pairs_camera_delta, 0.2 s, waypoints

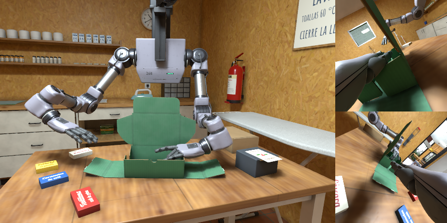R -383 150 837, 16 98 11, 97 -14 -18, 30, tips 56 104 74, 30 143 97, 5 153 102, -20 144 97, -44 122 85. L 29 227 849, -48 85 22, 87 42 26, 0, tips 56 -102 77, 30 -143 97, 5 -67 125, -13 -68 122, -44 -122 86. Base. Camera 380, 2 -98 -17

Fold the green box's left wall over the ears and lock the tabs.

R: position x=-43 y=+21 z=+6 rotation rx=+1.0 ry=-1.0 rz=+5.9 index index_x=+0 index_y=-1 index_z=+0 middle middle_x=+0 middle_y=+0 middle_z=+0 ring ring_x=+0 ring_y=+1 ring_z=+0 little little_x=+0 little_y=+0 little_z=+1 | L: position x=-1 y=+8 z=+7 rotation rx=+1.8 ry=+0.0 rz=+0.8 thumb thumb_x=+0 thumb_y=+0 thumb_z=+0 index index_x=+0 index_y=+0 index_z=+0 middle middle_x=+0 middle_y=-1 middle_z=+0 ring ring_x=+0 ring_y=+0 ring_z=+0 little little_x=+0 little_y=+0 little_z=+0 | base forward=+0 left=+0 turn_left=+0.0
